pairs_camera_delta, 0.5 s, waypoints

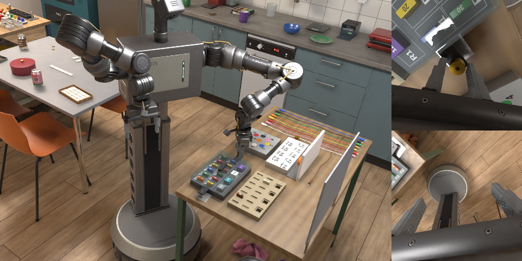R -210 7 1556, -6 83 55, -90 19 -38, 110. L 214 110 1922, -6 83 55, -8 -55 83, 34. Base. Camera 1169, 6 -83 -55

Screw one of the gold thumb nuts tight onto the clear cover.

R: position x=+0 y=+0 z=+0 | L: position x=+0 y=+0 z=+0 rotation rx=+3.8 ry=-54.2 rz=-35.8 | base forward=+0 left=+0 turn_left=+0.0
